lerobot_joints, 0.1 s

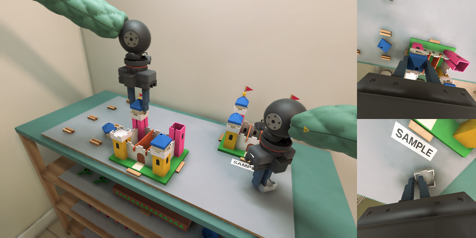R joints 50 41 -82 95 -123 73 13, 697 -191 35, 0 1 -100, 69 -72 -1, 14. L joints 80 46 -112 106 74 -65 65, 695 223 163, -1 0 -100, 1 -100 0, 42. Torso joints 912. Base. Camera 259 -134 441, 78 37 -51, 46 -89 5
{"right_j1.pos": 49.7, "right_j2.pos": 41.3, "right_j3.pos": -82.5, "right_j4.pos": 95.4, "right_j5.pos": -122.6, "right_j6.pos": 73.4, "right_j7.pos": 13.2, "right_grip.pos": 13, "left_j1.pos": 80.4, "left_j2.pos": 46.4, "left_j3.pos": -111.7, "left_j4.pos": 106.0, "left_j5.pos": 74.3, "left_j6.pos": -64.6, "left_j7.pos": 65.2, "left_grip.pos": 38, "t1.pos": 911.6, "forward.pos": 0.0, "left.pos": 0.0, "turn_left.pos": 0.0}

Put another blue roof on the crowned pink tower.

{"right_j1.pos": 49.7, "right_j2.pos": 41.3, "right_j3.pos": -82.5, "right_j4.pos": 95.4, "right_j5.pos": -122.7, "right_j6.pos": 73.4, "right_j7.pos": 13.2, "right_grip.pos": 13, "left_j1.pos": 79.9, "left_j2.pos": 46.3, "left_j3.pos": -111.8, "left_j4.pos": 105.7, "left_j5.pos": 74.0, "left_j6.pos": -64.3, "left_j7.pos": 65.2, "left_grip.pos": 37, "t1.pos": 911.7, "forward.pos": 0.0, "left.pos": 0.0, "turn_left.pos": 0.0}
